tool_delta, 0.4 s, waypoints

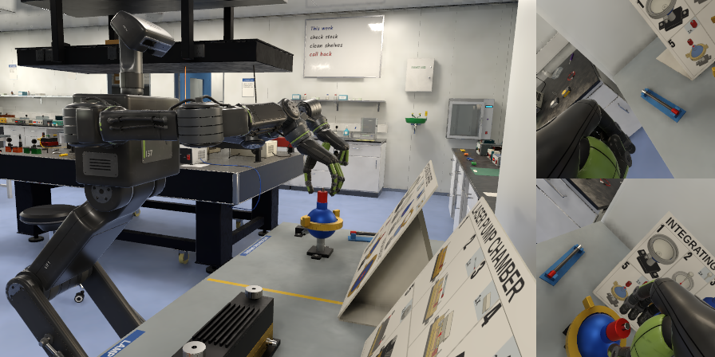R 147 203 1108, 0 100 0, 98 0 -19, 41, tips 15 19 124, 21 75 126, 4 75 126, -13 75 122, -28 78 110. L 219 189 1364, -1 100 0, -89 -1 45, 0, tips 21 -44 80, 17 -48 125, 6 -44 75, -10 -40 67, -22 -39 60. Base. Camera 379, 0 16 99, 100 -2 0

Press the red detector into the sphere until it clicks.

R458493435500500500532t500484500i500516500m500515500r500516499l501515499 L500500500t500500501i500500500m500500500r500500500l500500501 B500500500
